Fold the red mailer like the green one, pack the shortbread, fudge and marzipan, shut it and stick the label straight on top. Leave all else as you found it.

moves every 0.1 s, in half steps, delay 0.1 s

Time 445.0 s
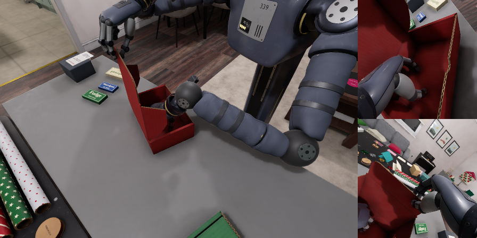C549 R458559367470592474430460440005t515536624i523557625m506555625r490540566l479539560e466561465 L480624355496600501593504462055t516487624i524420625m506413628r490460566l479461560e576601314

R524514514479500525500t500501500i500499500m500499500 Lt498500501m500500499
R521516512478500526500t501510496i499494497m500496497r500500499l500500499e509536533 Lm500501499
R517522510478500526500t502520491i498489495m499491494r500500497l500500497 L503528499m500504499
R514524508478500526500t503526487i497485493m499488492l501500497 Lt498499501m500506499
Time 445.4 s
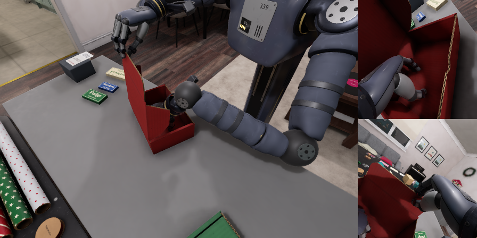C549 R463561370453578460440438449000t516540624i524557625m506553625r490540565l479539559e468568472 L480624355497600501593503463055t516487624i524420625m506413626r490460566l479461560e575600315

R510528506478500526500t502524489m499488493r500500497
R508532502479500525500t502522490i496484493m498487493r500500497l501501498 Lm500503499
R504538500481500524500t501521490l500500498 Lm500502500
R499548497481500524500i496483493r500500497l500500498 Lm500501500
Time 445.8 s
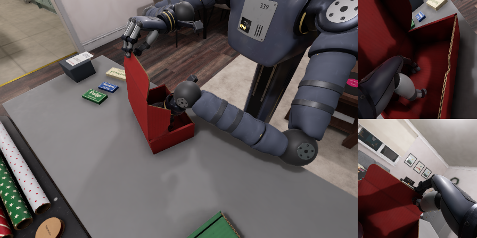C549 R466563372439559447455419462000t516543622i524558625m506554625r490540561l479540556e472579477 L480624355498600501593503463052t515487625i524420625m506419625r490460566l479461560e575600315

R495558497482500522500t502518492i496481493m500485492r500500497l500500498e524542526
R493554496489500515500t502519491i497484494m501486493l500501498
R491540495497500505500 Lt499500500
Rm501484492r499501498l500501498
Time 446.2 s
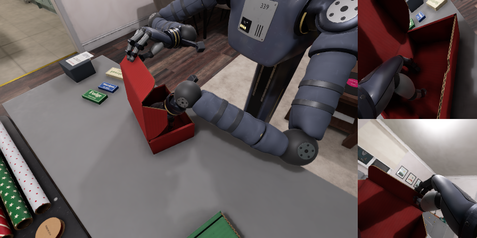C549 R466568372432543441467410473000t516546621i523558626m505556626r491540558l479540553e476585482 L481624355497600501593503463051t515486625i524420625m506420625r490460566l479461560e575600315

R492518493
R494516494504500498500t502520490i497485494
R494516494r500502499l500501499 L504528498
Ri497486495r500501499
